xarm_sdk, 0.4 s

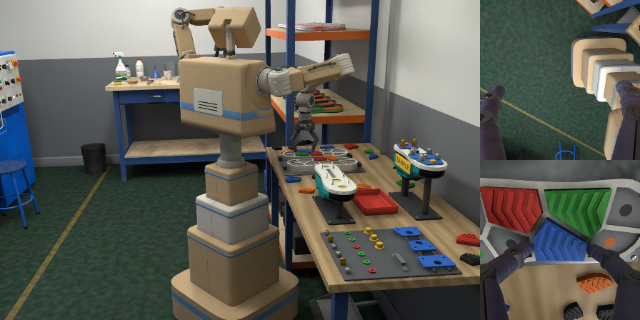R 300 -184 50, 2 2 -100, -72 70 0, 63, tips 0 -41 146, 0 39 147. L 286 373 384, 0 0 -100, 0 -100 0, 126, tips 0 75 146, 0 -74 147. Base. Camera -1323 -1494 649, 65 70 -30, 73 -68 -2
right.set_servo_cartesian([300.2, -183.7, 50.3, 179.8, 1.7, -134.1])
right.set_gripper_position(427)
right.move_thumb(0.0, -40.5, 146.3)
right.move_index(0.0, 39.4, 146.7)
left.set_servo_cartesian([286.3, 373.0, 384.4, 179.9, 0.1, 0.0])
left.set_gripper_position(850)
left.move_thumb(0.0, 74.5, 146.0)
left.move_index(0.0, -74.1, 146.5)
base.move(0.0, 0.0, 0.0)

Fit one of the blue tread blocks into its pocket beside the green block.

right.set_servo_cartesian([300.2, -183.6, 60.3, 179.7, 0.9, -134.1])
right.set_gripper_position(432)
right.move_thumb(0.0, -40.4, 146.2)
right.move_index(0.0, 39.5, 146.6)
left.set_servo_cartesian([286.3, 373.1, 384.4, 180.0, 0.2, 0.0])
